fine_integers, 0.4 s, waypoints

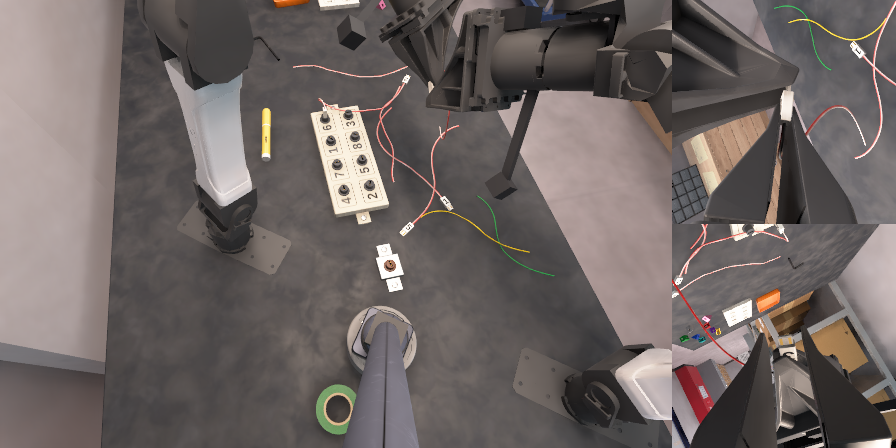R 275 55 231, 32 75 -58, -74 58 34, 24. L 295 73 240, -15 -73 -66, 16 64 -75, 6. Camera -105 25 593, 40 19 -90, 43 -90 0
27500,5454,23106,-8458,21723,8627,2373,29513,7346,23951,-3186,-27774,12569,597

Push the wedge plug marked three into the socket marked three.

26951,4747,22906,-8409,21702,8680,2373,29693,7432,23751,-3178,-27778,12637,0
